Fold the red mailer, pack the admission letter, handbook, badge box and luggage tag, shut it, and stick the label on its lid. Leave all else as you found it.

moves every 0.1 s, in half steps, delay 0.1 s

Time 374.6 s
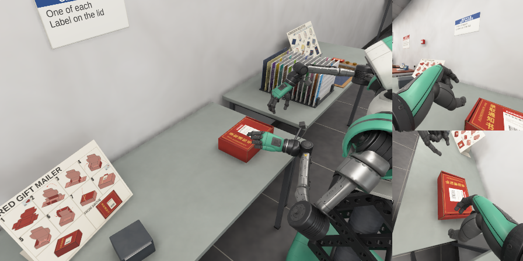C537 R596691543503600501404504473051t515513624i524580625m506580625r490540566l478540559e700656555 L553688483443545569576561523026t515482624i515425625m506456574r490459566l479461559e576688375

hold
hold
hold
hold
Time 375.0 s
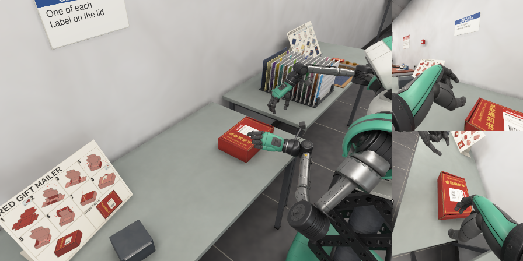C537 R596691543504600501404504473051t515513624i524580625m506580625r490540566l478540559e700656555 L553688483443545569576561523026t515482624i515425625m506456574r490459566l479461559e576688375

hold
hold
hold
hold
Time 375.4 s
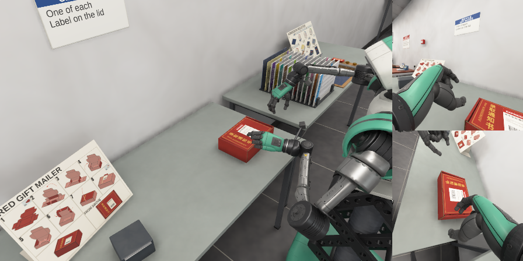C537 R596691543503600501404504473051t515513624i524580625m506580625r490540566l478540559e700656555 L553688483443545569576561523026t515482624i515425625m506456574r490459566l479461559e576688375

done
